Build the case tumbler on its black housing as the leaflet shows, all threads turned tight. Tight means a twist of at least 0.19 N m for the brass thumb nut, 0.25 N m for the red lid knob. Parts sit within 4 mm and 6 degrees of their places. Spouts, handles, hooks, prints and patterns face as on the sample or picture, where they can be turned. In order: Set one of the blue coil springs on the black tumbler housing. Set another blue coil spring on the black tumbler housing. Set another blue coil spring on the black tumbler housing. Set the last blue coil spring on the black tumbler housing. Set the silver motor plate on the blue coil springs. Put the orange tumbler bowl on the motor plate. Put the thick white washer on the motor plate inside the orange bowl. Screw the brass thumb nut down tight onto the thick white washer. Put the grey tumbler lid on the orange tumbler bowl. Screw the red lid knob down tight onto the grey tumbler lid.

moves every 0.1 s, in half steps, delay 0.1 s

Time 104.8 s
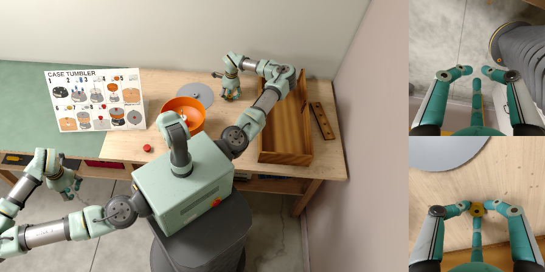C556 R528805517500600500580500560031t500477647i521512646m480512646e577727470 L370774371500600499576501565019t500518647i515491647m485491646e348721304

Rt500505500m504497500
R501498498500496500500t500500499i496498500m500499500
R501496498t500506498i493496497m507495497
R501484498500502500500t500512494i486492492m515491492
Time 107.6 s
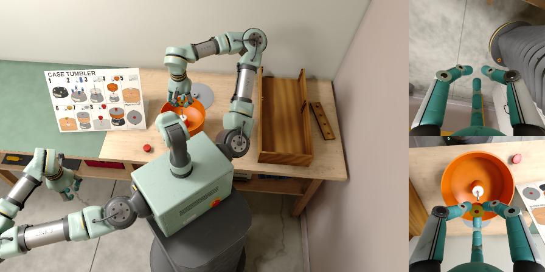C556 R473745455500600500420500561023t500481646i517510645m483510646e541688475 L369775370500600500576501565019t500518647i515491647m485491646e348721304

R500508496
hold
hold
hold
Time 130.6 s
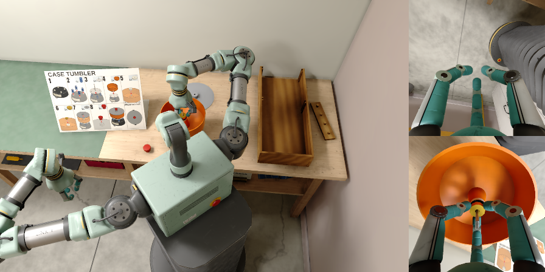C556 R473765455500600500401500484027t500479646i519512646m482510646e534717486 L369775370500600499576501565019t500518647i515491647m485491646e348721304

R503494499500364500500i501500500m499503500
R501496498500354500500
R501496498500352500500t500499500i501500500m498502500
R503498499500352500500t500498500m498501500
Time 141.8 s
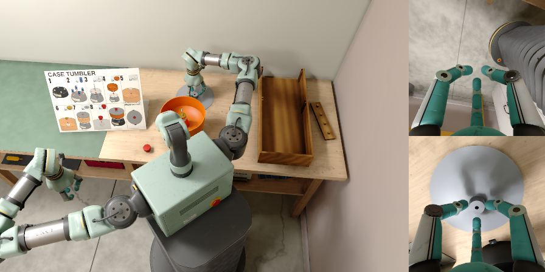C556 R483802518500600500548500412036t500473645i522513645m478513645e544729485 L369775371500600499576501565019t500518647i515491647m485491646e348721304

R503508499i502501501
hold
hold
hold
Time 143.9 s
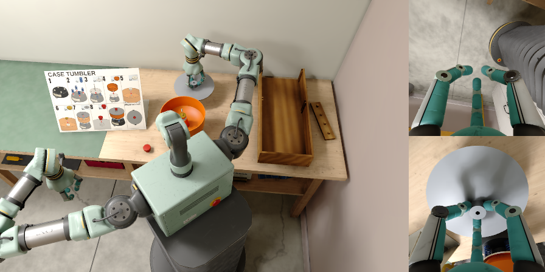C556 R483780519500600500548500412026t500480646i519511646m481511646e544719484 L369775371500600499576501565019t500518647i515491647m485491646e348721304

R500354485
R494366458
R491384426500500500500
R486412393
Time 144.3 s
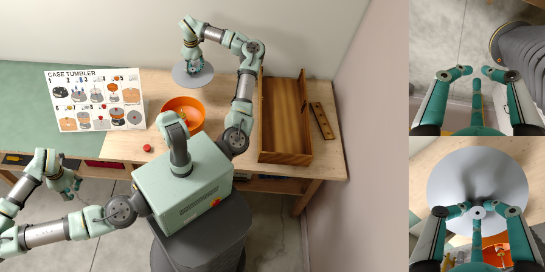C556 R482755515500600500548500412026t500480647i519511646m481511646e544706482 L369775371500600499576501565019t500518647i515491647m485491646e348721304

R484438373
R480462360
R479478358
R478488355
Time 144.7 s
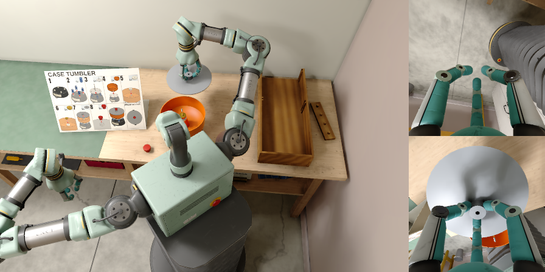C556 R479745493500600501548501412026t500480647i519511646m481511646e547700479 L369774370500600499576501565019t500518647i515491647m485491646e348721304

R480492356e480490502
R482496366e471488502
R484498382
R488502403
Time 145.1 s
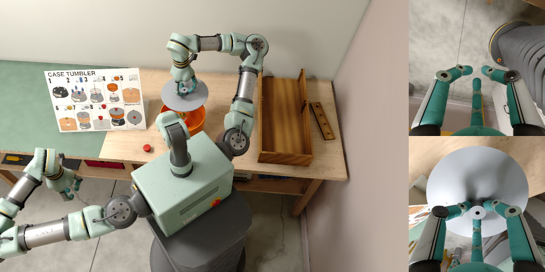C556 R475744469500600501548501412026t500480647i519511646m481511646e544698479 L369775370500600499576501565019t500518647i515491647m485491646e348721304

R490504424
R493506447
R496506465
R497506481
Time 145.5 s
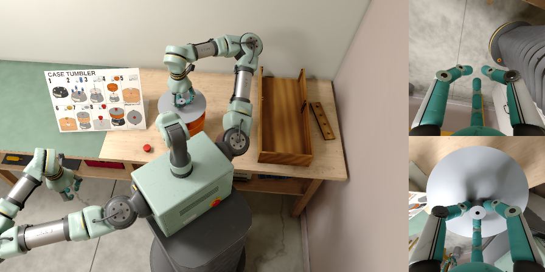C556 R473745456500600501548501412026t500480647i519511646m481511646e539697480 L369775370500600500576501565019t500518647i515491647m485491646e348721304

R500504489
hold
hold
hold
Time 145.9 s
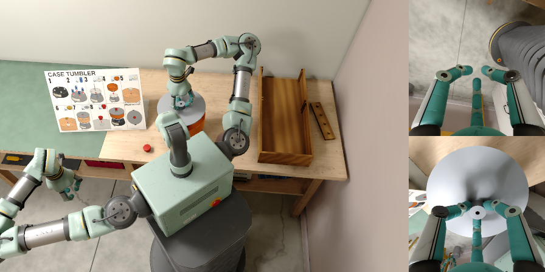C556 R473746455500600500548500412026t500480647i519511646m481511646e537697480 L369775370500600500576501565019t500518647i515491647m485491646e348721304

hold
hold
R504498500
Ri479489489m520488489
hold
R503498499
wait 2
R502502501
R501506503
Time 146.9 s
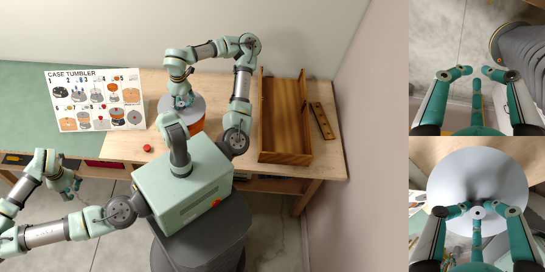C556 R473746455500600500548500412026t500480646i518512646m481511646e537698480 L369775370500600500576501565019t500518647i515491647m485491646e348721304

R502512501
R500512500
R501516498
R503522499
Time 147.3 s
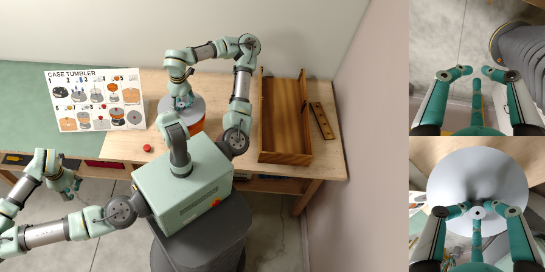C556 R473748455500600500548500412026t500480646i518512646m481511646e537699481 L369775370500600500576501565019t500518647i515491647m485491646e348721304

R503538497
R503550499
R503542499
R503526499
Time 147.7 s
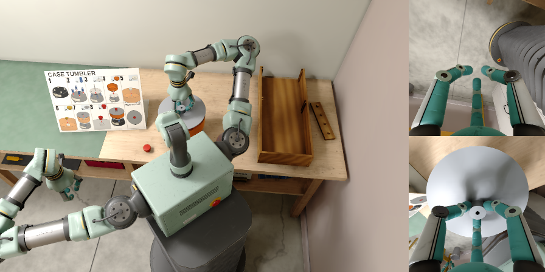C556 R473754455500600500548500412026t500480646i518512646m481511646e537702482 L369775370500600500576501565019t500518647i515491647m485491646e348721304

R503508499499500502500
Ri480488489
hold
hold
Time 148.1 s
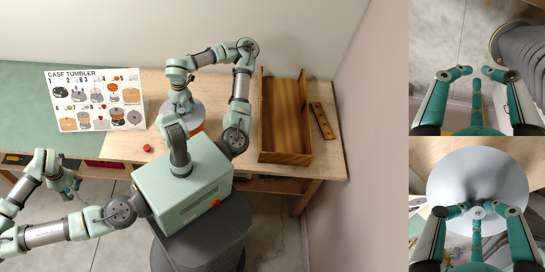C556 R472758455500600500548500412026t500480646i518512646m481511646e537705483 L369775370500600500576501565019t500518647i515491647m485491646e348721304

R503500499500498500500t500512495i485491493m516492492 L516500514500492500500t500504500i504498500m496498501
Rt500504499i495497498m506497498 L530504531500484500500t500512500i511494500m489494501
R503500499500496500500t500499500i501500500m499500500 L551508553500474500500t500515500i513492500m487492500
Rt500498500i502501500m498501500 L565512570500468500500
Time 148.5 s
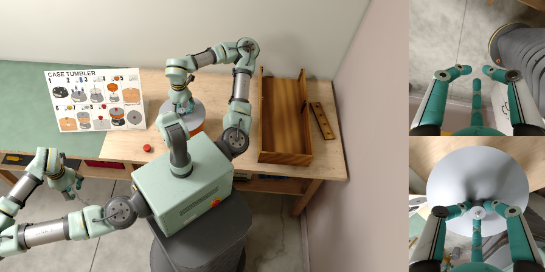C556 R472758455500600500549500413027t500480647i519512647m481511646e537705483 L371775372500600500574501568027t500522647i519489647m481489647e347721307

R504488500498500499500t500497500i502501500m497501500 L581514585500460500500
R504472502500502500500t500496500i503502500m497502500 L589518596500454500500
R508448508500504500500t500491500i506503500m494504500 L595518603502450501500
R512432518t500493500i505502500m496502500 L597518603502448501500
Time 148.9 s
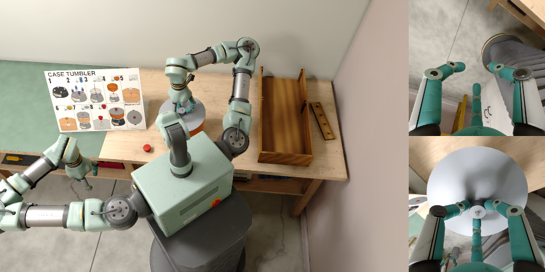C556 R473756455500600500549500413033t500476647i521513647m478513646e537704482 L384778386500600499557501582050t500534647i528483647m472483646e344719330

R525432548t500496500 L598518602503448499500
R536442577 L598518602503448499500
R549470607 L597520603503448499500
R557494623 L597520603502448501500
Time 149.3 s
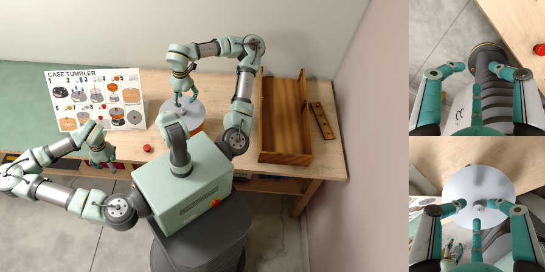C556 R476745463500600500548500412044t500470647i526515647m474515646e543699479 L400781405500600499529501596051t500534647i529483647m471483646e347723360

R562518634 L595522603500448500500
R561528636 L592524599502450501500
R560536633 L583526589503454499500
R560536629 L574528576503460499500
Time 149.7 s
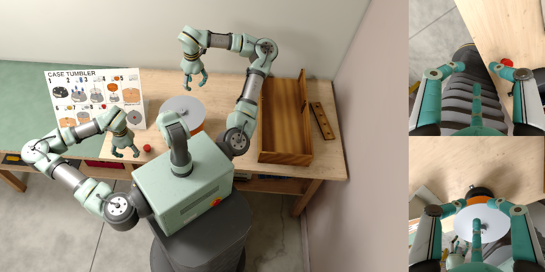C556 R486747485500600499548499412044t500470647i526515647m474515646e554702477 L417786423500600499498501600051t500534647i529483647m471483646e359728385

R554532617 L557528560503468499500
R546528601 L542528544502476501500
R534520578 L526526526502486501500
R523514552 L515522515500492500500
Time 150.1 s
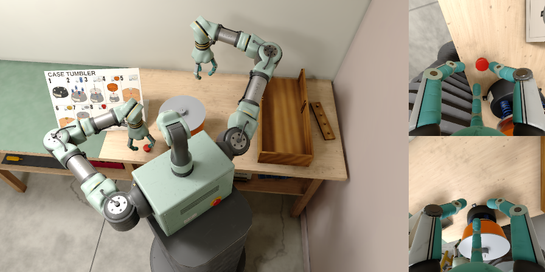C556 R496753507500600499548499412044t500470647i526515647m474515646e558706477 L428791435500600500477500597051t500534647i529483647m471483646e369733397

R512506527 L507514505501496498500
hold
hold
L499498497
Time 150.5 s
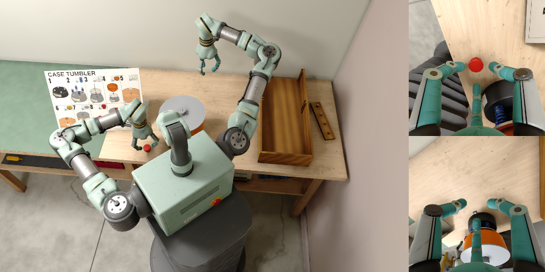C556 R499755515500600499548500412044t500470647i526515647m474515646e558707477 L430794438500600500473500596051t500534647i529483647m471483646e372736399

hold
R499496497
hold
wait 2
R498496495 L498498495
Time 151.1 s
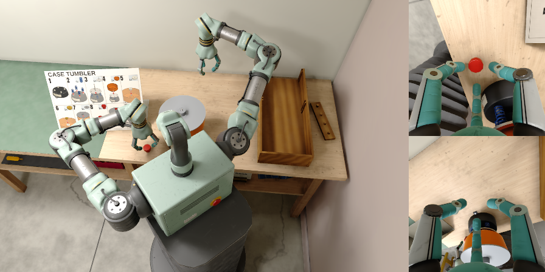C556 R499755515500600500548500412044t500470647i526515647m474515646e558707477 L430794438500600500474500596051t500534647i529483647m471483646e372736399

R496494494
L498498495
hold
hold
hold
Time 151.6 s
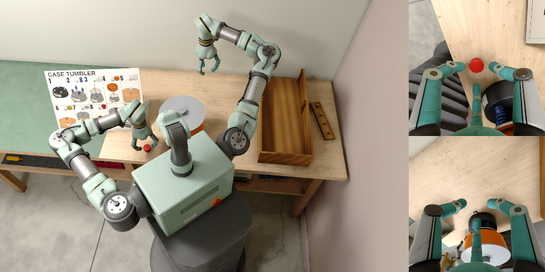C556 R498755514500600500548500412044t500470647i526515647m474515646e558707477 L430795438500600500474500596051t500534647i529483647m471483646e371736399

L500502496t500498500i498501500m501501500
L498510495t500493498i492505498m507504498
L498528495t500496499i497502499m503502499
L498540495502500501500t500501500i501500500m500500501
L500540496t500503501
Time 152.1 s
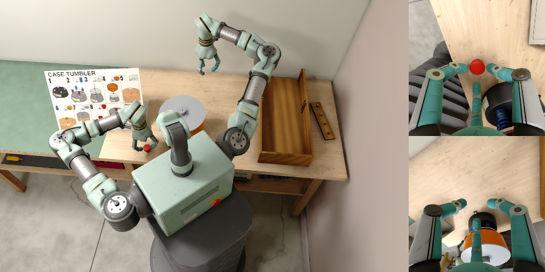C556 R498755514500600500548500412044t500470647i526515647m474515646e558707477 L430798437500600500474500596041t500529646i524486646m475486645e371738399

L500530496
L501516498
hold
L501502498
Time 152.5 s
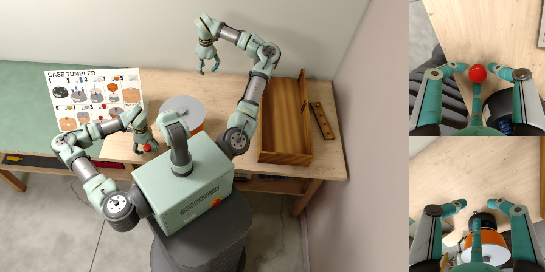C556 R498755514500600500548500412044t500470647i526515647m474515646e558707477 L430803437500600500473500596047t500532647i527484646m473484647e371742398

hold
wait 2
Lt500496500i497502500m504503500
L499496497500498500500t500495500i496502500m505503500
L499496497500496500500t500495500m505503500
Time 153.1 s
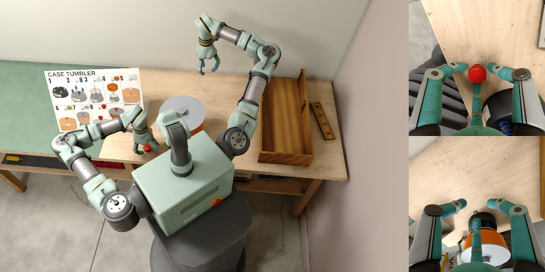C556 R498755514500600500548500412044t500470647i526515647m474515646e558707477 L430803437500600500474500596044t500530647i526485646m474485647e371742398

Lt500495500i496502500m505503499
L499498497500496500500t500495500i496502500m505503499
L500498496500496500500t500495500i496502500m505503500
Lt500499500i496502500m501500500
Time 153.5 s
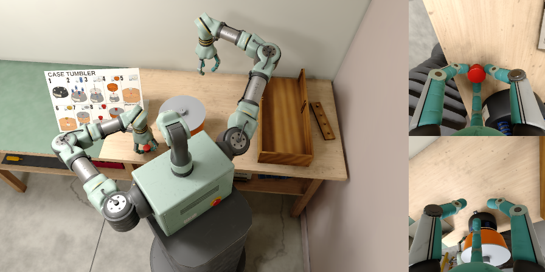C556 R498755514500600500548500412044t500470647i526515647m474515646e558707477 L430803437500600500471500596033t500524647i522487646m480488647e371742398

L500496496500498500500t500496498i496503498m505503498
L499486497500502500500t500490495i488507494m513508493
L501470498500506500500t500485493i483510491m518511490
L501446498500508500500t500488496i487508494m514509493
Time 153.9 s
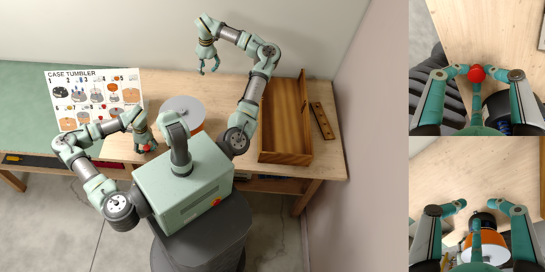C556 R498755514500600500548500412044t500470647i526515647m474515646e558707477 L430802437500600500471500596030t500523646i521488646m481489646e371742398

L501428498t500489496
L499404497
L501386498
L501368498500498500500
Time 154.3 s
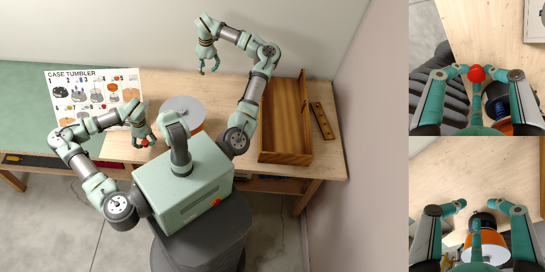C556 R498755514500600500548500412044t500470647i526515647m474515646e558707477 L430789437500600500474500596030t500523646i521488646m481489646e371734399

L506360501500490500500
L523358508500466500500
L542366514500440500500
L560386522500412500500
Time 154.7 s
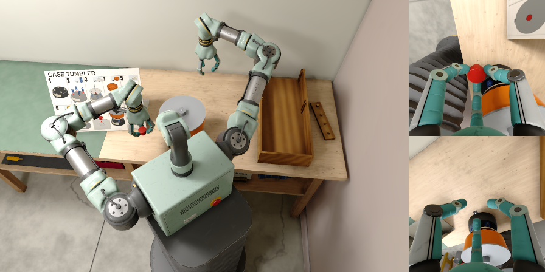C556 R498755514500600500548500412044t500470647i526515647m474515646e558707477 L432765438500600500463500593030t500523646i521488646m481489646e373717399

L572408525500396500500t500488495i486508493m515509493
L579430528500386500500t500487494i484509492m517510491e581478550
L579442530500384500500t500485493i482510491m518511490
L579454530500384500500t500484493i481511490m519512489
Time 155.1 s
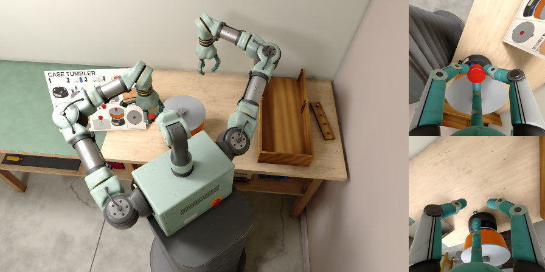C556 R498755514500600500548500412044t500470647i526515647m474515646e558707477 L444750443499600500416500554029t500522646i520488646m481489646e385708406

R498496495 L579458530500384500500t500485493
L579462528502384501500
L578464527502384501500
L572470525502394501500e578478521
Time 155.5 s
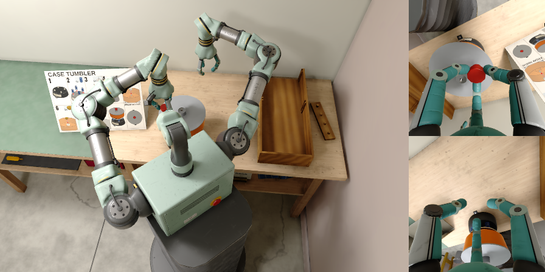C556 R498755514500600500548500412044t500470647i526515647m474515646e558707477 L458743449499600499401499487029t500522646i520488646m481489646e400706414

L563476521503406499500e570476515
L551482518503424499500
L540488513501438498500
L526492509500456500500
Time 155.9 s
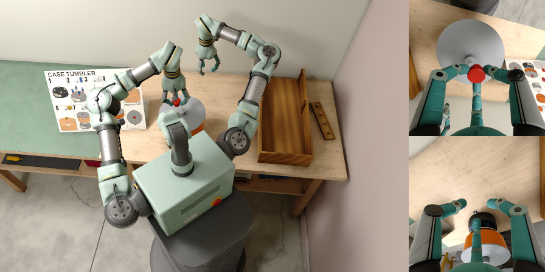C556 R498755514500600500548500412044t500470647i526515647m474515646e557707477 L469739453500600500422499437029t500522646i520488646m481489646e412702417

L518496504500470500500t500490496i487508494m514508494
L511500500
L505502498503492499500
Lm514508493
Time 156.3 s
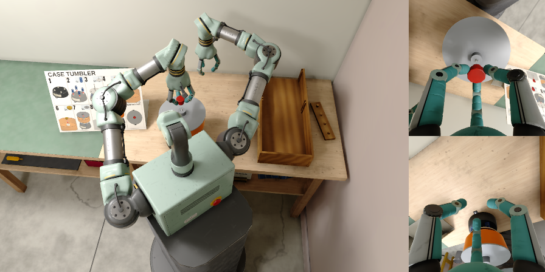C556 R498755514500600500548500412044t500470647i526515647m474515646e557707477 L473739455500600499435499424029t500522646i520488646m481489646e417702418

hold
hold
hold
L500512496500488500500
L500526496500476500500
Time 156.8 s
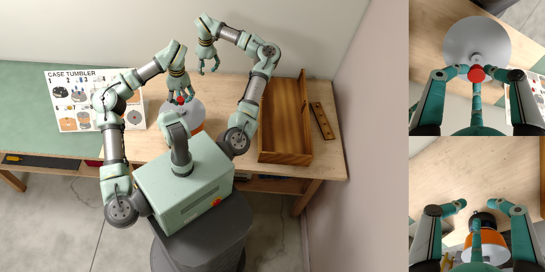C556 R498755514500600500548500412044t500470647i526515647m474515646e557707477 L473739455500600500436500423029t500522646i521488646m481489646e417703418

L498540495499468502500
L498542495500468500500
L500538496500478500500
L500528496
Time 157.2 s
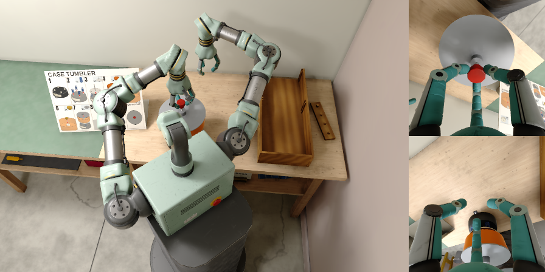C556 R498755514500600500548500412044t500470647i526515647m474515646e557707477 L473745455499600500448500414029t500522646i521488646m481489646e416708420

L500518496
L500512496
L499506497500500500500
hold
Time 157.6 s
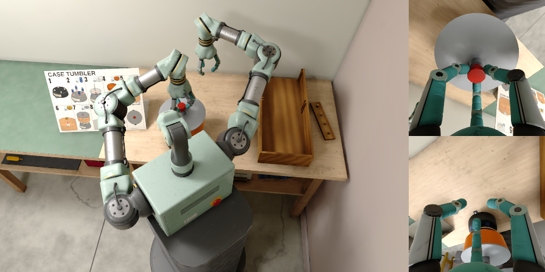C556 R498755514500600500548500412044t500470647i526515647m474515646e557707477 L473750455500600500453500412029t500522646i520488646m481489646e415712420

Lt500488495i485509493m516510492
Lt500486494i482510491m518511490
Lt500485493i481511490m520512489
L500500496500508500500
L500500496500550500500m519512489
L500502496500598500500
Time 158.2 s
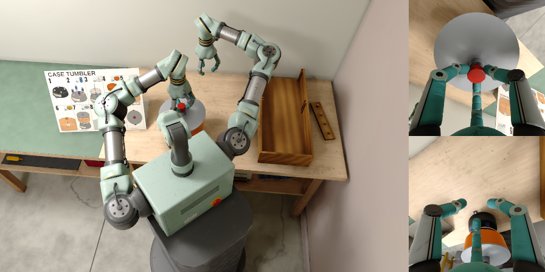C556 R498755514500600500548500412044t500470647i526515647m474515646e557707477 L473750455500600500452500412029t500522646i520488646m481489646e415712421

L500502496500634500500
L500502496498646499500
L502502496498650499500e501478494
L502502496498650499500
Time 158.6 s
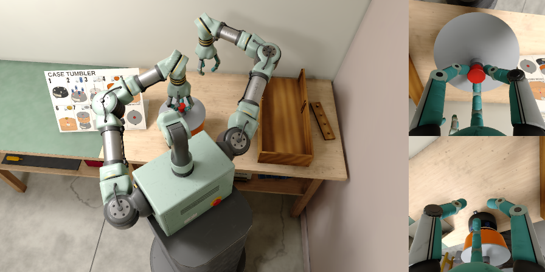C556 R498755514500600500548500412044t500470647i526515647m474515646e557707477 L473750455500600500408500461029t500522646i520488646m481489646e414708419

L500502496500652500500
L500502496500652500500
L500502496500650500500m520510489
L500502496498650499500e502482495
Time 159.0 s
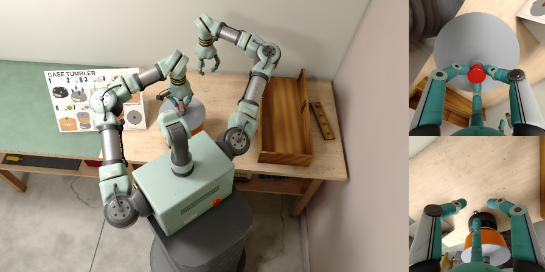C556 R498755514500600500548500412044t500470647i526515647m474515646e557707477 L473750455500600500412500548029t500522646i520488646m481490646e414703418

L500502496498650499500
L500502496498652499500
L500502496500650500500
L500502496500650500500e503490497
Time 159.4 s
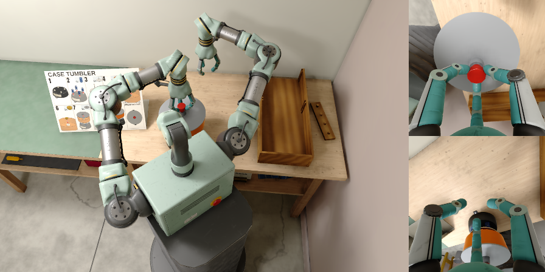C556 R498755514500600500548500412044t500470647i526515647m474515646e557706477 L473750455500600499482501598029t500522646i520488646m481489646e415699417

L498502495500650500500
L498502495498652499500
L498502495498652499500
L498502495498650499500
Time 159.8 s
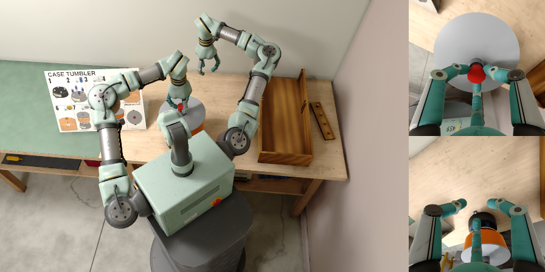C556 R498755514500600500548500412044t500470647i526515647m474515646e557706477 L473750455500600500566500575029t500522646i520488646m481489646e415696416

L498502495498650499500
L498502495500650500500e503496499
L498502495500652500500
L498502495499652497500
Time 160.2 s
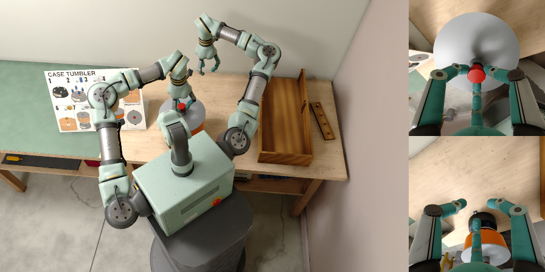C556 R498755514500600500548500412044t500470647i526515647m474515646e557706477 L473750454499600499600500495029t500522646i520488646m481489646e415693414

L497502497498652499500
L499502497498650499500
L499502497500650500500
L500502496500642500500
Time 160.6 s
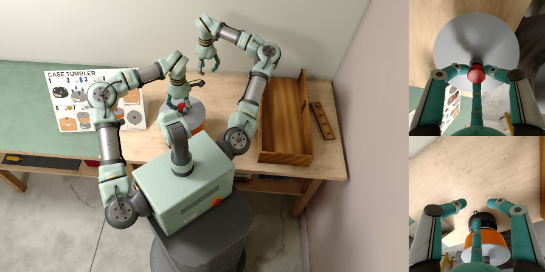C556 R498755514500600500548500412044t500470647i526515647m474515646e557706477 L473750454500600499558500419029t500522646i520488646m481489646e415691414

L500502496500602500500
hold
L500502496
L500502496500504500500
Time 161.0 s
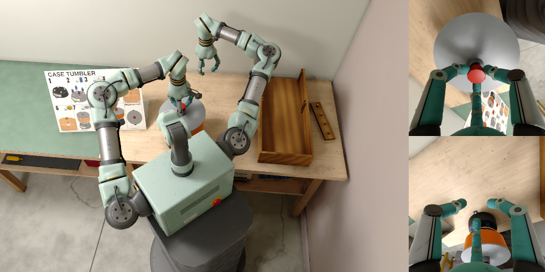C556 R498755514500600500548500412044t500470647i526515647m474515646e557706477 L473750455500600500497500400029t500522646i520488646m481489646e416690413

hold
Lt500489496i486509493m515508493
L500502496500498500500t500496499i495503498m505503498
L500502496500496500500t500501500i501500500m499500500
L500502496500488500500t500502500i502499500m498499500
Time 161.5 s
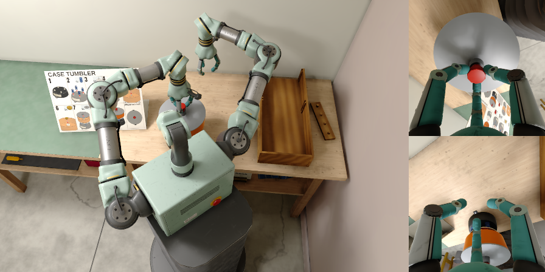C556 R498755514500600500548500412044t500470647i526515647m474515646e557706477 L473750455500600500495500400030t500523646i520488646m481489646e416690413

L500502496500474500500t500503500i502499500m498499500e502512505
L500496496500434500500t500504500i503498500m497499500
L502492496500394500500
L501490498500366500500
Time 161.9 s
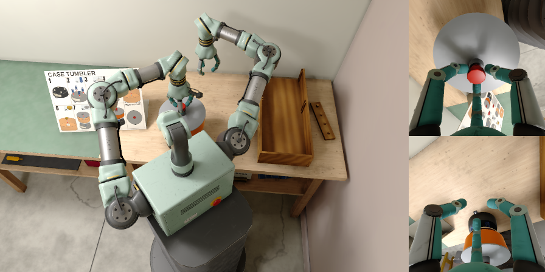C556 R498755514500600500548500412044t500470647i526515647m474515646e557707477 L473751454500600500511500401036t500526646i523486646m478487646e416691413

L500492496500356500500t500501500m498499500e503510508
L500496496500354500500t500501500m498498500e500514509
L500498496502354501500t500502500
L499498497501354503500i501500501
